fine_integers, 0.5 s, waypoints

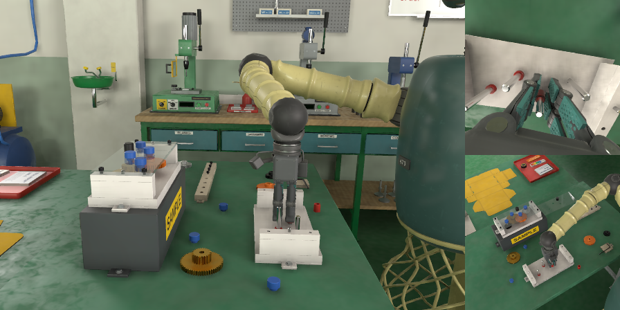R 555 128 898, -1 0 -100, -26 -97 0, 17. Base. Camera 761 1029 1271, -9 -97 -25, -100 8 2
55480,12805,89849,31127,-4071,-103,1714,0,0,0

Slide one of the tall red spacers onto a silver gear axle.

55443,12762,89294,31137,-4064,-82,2830,-4,1,1
